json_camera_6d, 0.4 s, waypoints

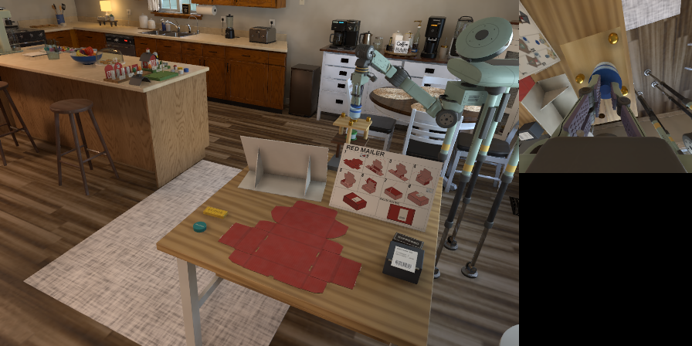R 506 -375 1856, -2 88 48, 67 -34 66, 16. Base. Camera 927, 2 -88 -48
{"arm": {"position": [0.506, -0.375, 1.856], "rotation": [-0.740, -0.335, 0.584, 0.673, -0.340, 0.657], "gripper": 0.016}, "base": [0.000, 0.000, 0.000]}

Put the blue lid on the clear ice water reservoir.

{"arm": {"position": [0.506, -0.373, 1.857], "rotation": [-0.740, -0.334, 0.584, 0.673, -0.340, 0.657], "gripper": 0.009}, "base": [0.000, 0.000, 0.000]}
